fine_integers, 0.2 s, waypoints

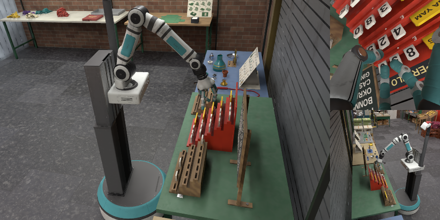R 604 -70 316, 38 -3 -93, 92 -8 38, 19, tips 0 -17 147, 113 -37 129, 11 14 146, -11 14 147, -112 -36 130. Base. Camera 569 -1501 1144, -15 83 -54, 99 15 -5
60383,-7013,31642,20895,19133,3782,1901,0,-1750,14655,11272,-3655,12933,1051,1389,14632,-1050,1413,14708,-11238,-3644,12966,0,0,0

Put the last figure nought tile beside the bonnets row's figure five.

55867,-3733,32168,21127,19311,3533,1887,0,-1753,14652,11277,-3640,12954,1063,1439,14681,-1053,1451,14671,-11266,-3640,12968,2,-10,-4
